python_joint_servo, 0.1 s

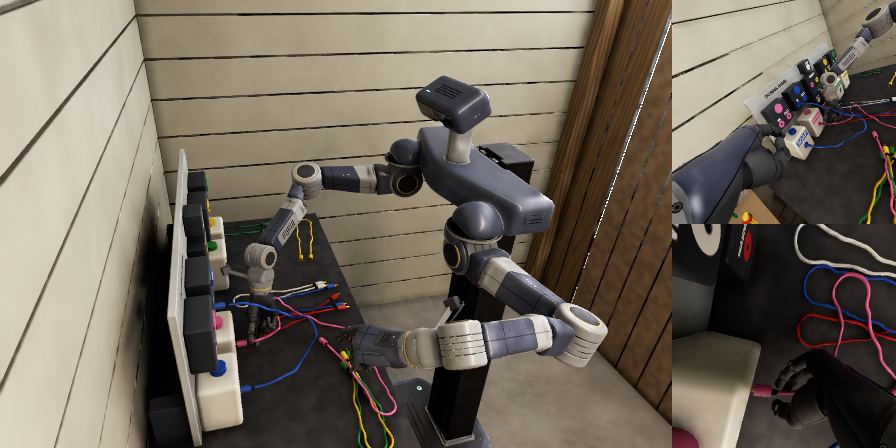R joints 9 86 -112 57 109 -54 156, 596 35 64, 30 76 -58, -26 -52 -81, 15, tips 15 32 125, 24 62 125, 6 62 126, -10 40 66, -22 39 59. L joints 97 90 -71 81 135 -81 -48, 409 425 335, 13 -32 -94, -75 58 -30, 0, tips 32 -78 94, 29 -110 121, 5 -40 64, -10 -38 58, -22 -38 54. Torso joints 603. Base. Camera 639 1028 1014, -23 -83 -51, -97 25 2
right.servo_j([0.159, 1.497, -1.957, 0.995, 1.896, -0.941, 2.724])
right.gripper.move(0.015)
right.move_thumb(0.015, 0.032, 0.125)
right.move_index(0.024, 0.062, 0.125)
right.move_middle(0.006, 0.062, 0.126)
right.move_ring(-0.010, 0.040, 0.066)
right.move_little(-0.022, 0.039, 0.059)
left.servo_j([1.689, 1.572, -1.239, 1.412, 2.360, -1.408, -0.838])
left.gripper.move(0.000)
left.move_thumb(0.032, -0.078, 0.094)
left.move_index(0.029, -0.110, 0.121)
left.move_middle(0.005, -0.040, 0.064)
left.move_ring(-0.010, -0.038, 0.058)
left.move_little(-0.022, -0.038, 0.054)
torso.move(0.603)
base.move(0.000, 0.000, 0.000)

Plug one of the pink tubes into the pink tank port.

right.servo_j([0.158, 1.497, -1.957, 0.995, 1.896, -0.941, 2.725])
right.gripper.move(0.006)
right.move_thumb(0.015, 0.037, 0.125)
right.move_index(0.024, 0.058, 0.125)
right.move_middle(0.006, 0.056, 0.126)
right.move_little(-0.021, 0.039, 0.059)
left.move_ring(-0.010, -0.037, 0.059)
